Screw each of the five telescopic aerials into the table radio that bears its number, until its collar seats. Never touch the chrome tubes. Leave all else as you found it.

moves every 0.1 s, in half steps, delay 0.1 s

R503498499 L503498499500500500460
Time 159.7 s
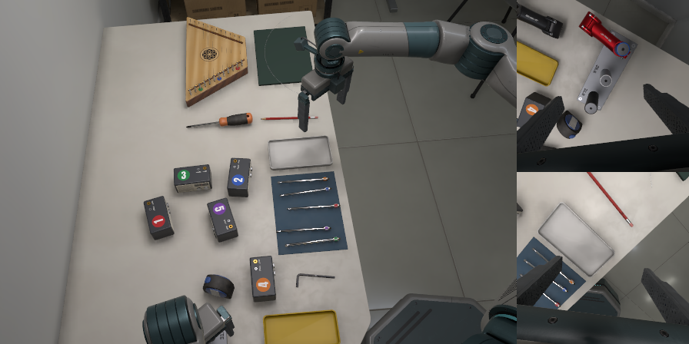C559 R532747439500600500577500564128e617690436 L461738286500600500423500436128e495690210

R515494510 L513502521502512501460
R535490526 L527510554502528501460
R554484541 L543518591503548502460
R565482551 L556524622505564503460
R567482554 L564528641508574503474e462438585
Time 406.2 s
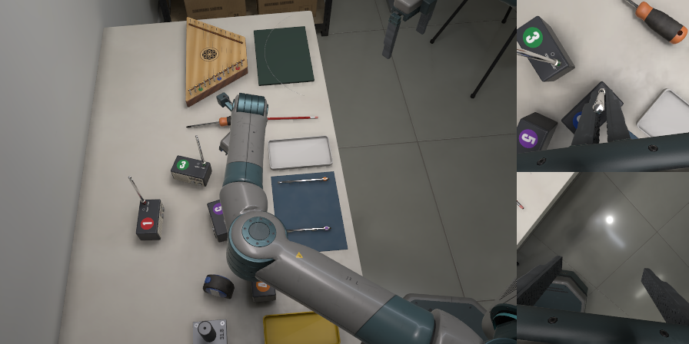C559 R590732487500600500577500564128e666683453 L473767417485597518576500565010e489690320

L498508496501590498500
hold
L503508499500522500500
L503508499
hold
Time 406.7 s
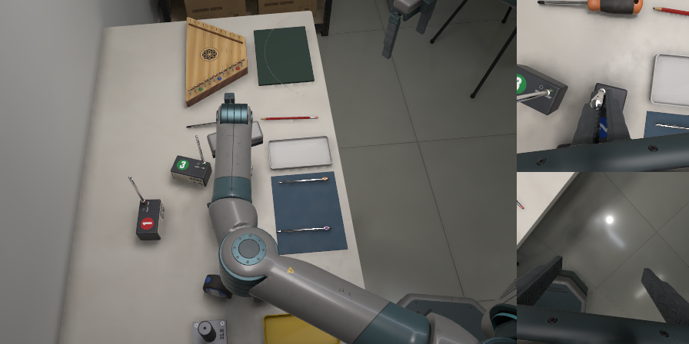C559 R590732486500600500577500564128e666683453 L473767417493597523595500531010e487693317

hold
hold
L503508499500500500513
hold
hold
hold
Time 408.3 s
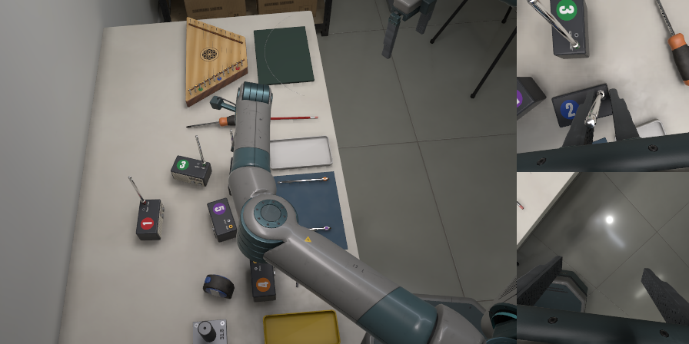C559 R590732487500600500577500564128e666683453 L473767418478597501507500600023e497690333

L502498501501384503500
L501498498499406502500
L499498497499418502500
L499498497499440502500
hold
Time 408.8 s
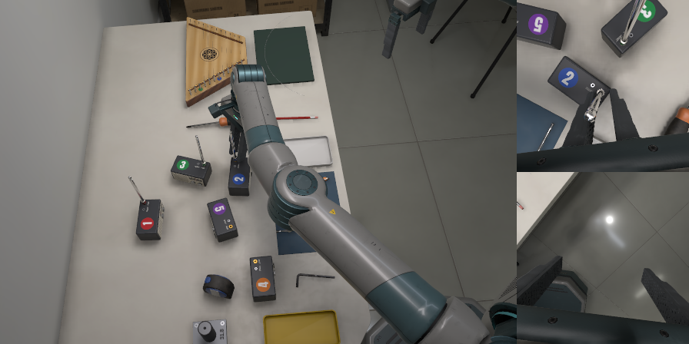C559 R590732487500600500577500564128e666683453 L473766420485597483427500569023e514695352

hold
L503498492502496501477
L503498492
hold
hold
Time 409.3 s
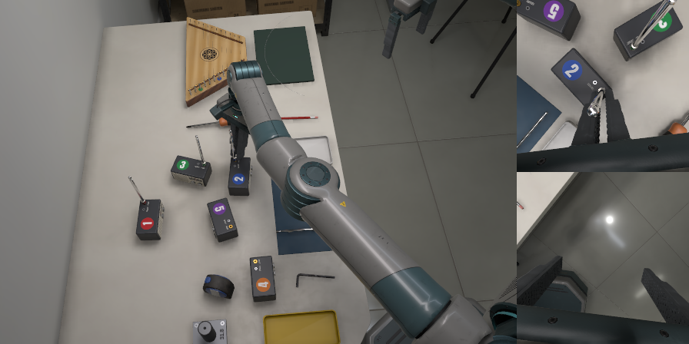C559 R590732487500600500577500564128e666683453 L473767420486597482421500561009e516695353

hold
L503500492500518500500
L503504492500546500500
L504506491500578500500e440482446
L504506491501602498500
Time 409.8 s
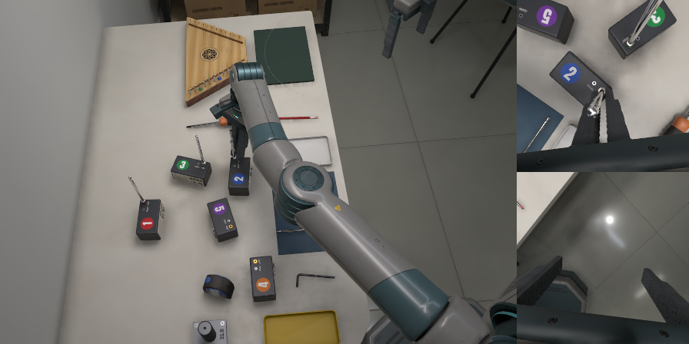C559 R590732487500600500577500564128e666683453 L473767420482597485435500576009e510693348

L502506489501620498500
L501506491501630498500
L498506492501636498500e437492422
L498506492501640498500
L497506493501640498500
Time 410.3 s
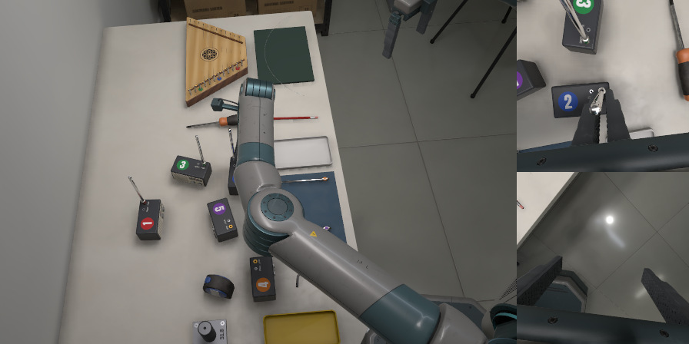C559 R590732487500600500577500564128e666683453 L474767418477597502508500600010e498690334

L497506493500638500500
L496506495500634500500e467518445
L495506497500628500500
L497506498501610498500
L498506499501574498500
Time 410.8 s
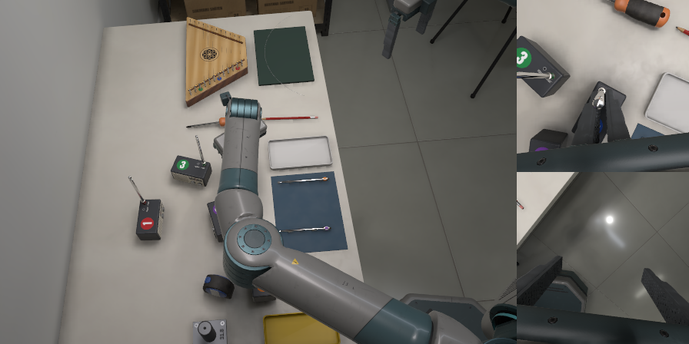C559 R590732487500600500577500564128e666683453 L473767417490597520589500546010e488692319

hold
hold
hold
L504506498500502500500
hold
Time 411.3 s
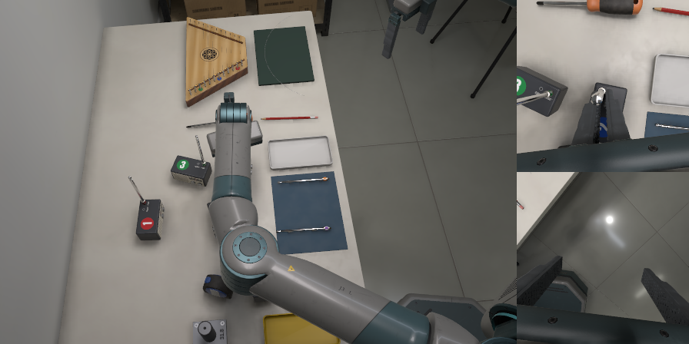C559 R590732487500600500577500564128e666683453 L472767417493597522595500530010e488693318

hold
L504506498498500499513
hold
hold
hold
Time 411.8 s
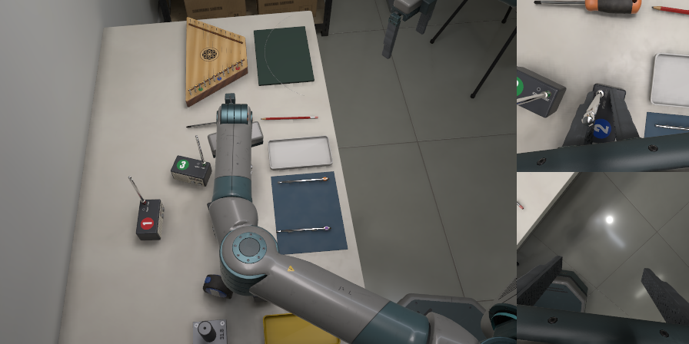C559 R590732487500600500577500564128e666683453 L473768417493597522595500530023e488693318

L502498497500498500500
L502494497500470500500
L503492499500430500500e514484526
L504490501499398502500e522480539
L505492503499380502500e533478555
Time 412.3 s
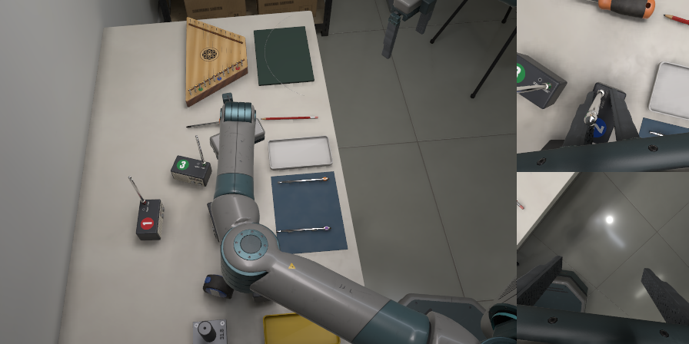C559 R590732487500600500577500564128e666683453 L473767417489597520586499550023e488692318

L505494503499370502500e541488568
L503498502501360503500
L502496504501352503500
L501498503501348503500e573510599
L501498503500350500500
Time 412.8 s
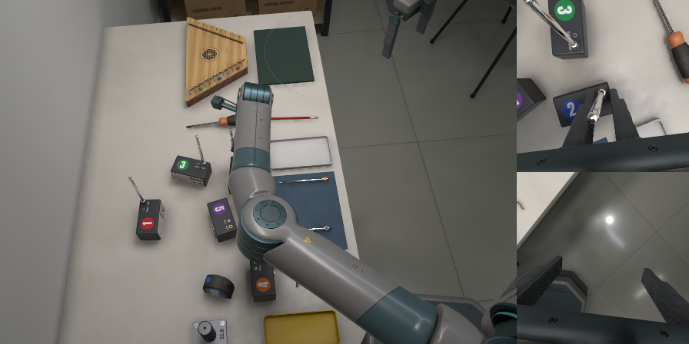C559 R590732487500600500577500564128e666683453 L473767419477597499498500600023e498690334

L502496501500370500500
L501496498499394502500
L501498498499412502500
L501498498501426503500
L501498498501450503500
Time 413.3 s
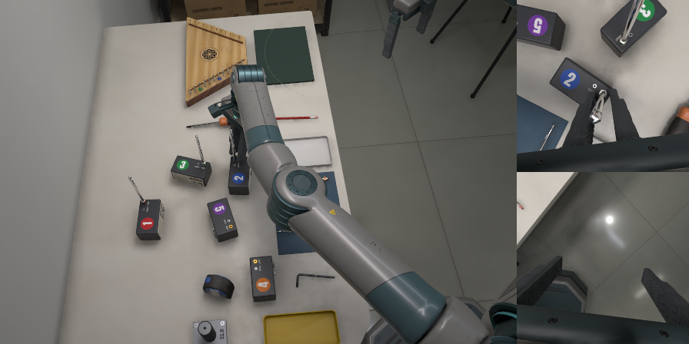C559 R590732487500600500577500564128e666683453 L473766420484597483428501570023e512694350

hold
L502500494499490502500
L502498494500498500477
hold
hold
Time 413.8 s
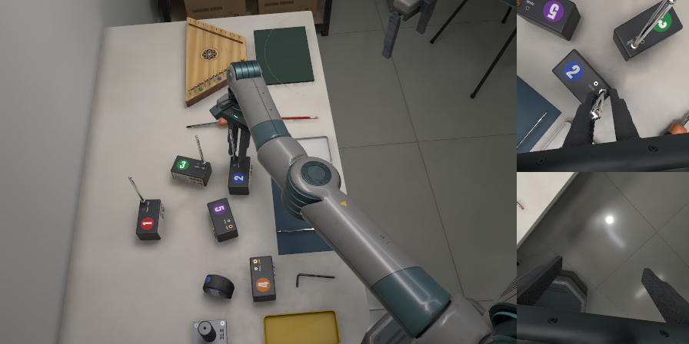C559 R590732487500600500577500564128e666683453 L473767420486597481421500561010e517695354

hold
L503498492500506500500
L503502492500528500500
Re491504499 L504506491500554500500e448486456
L502506489500584500500e433478434
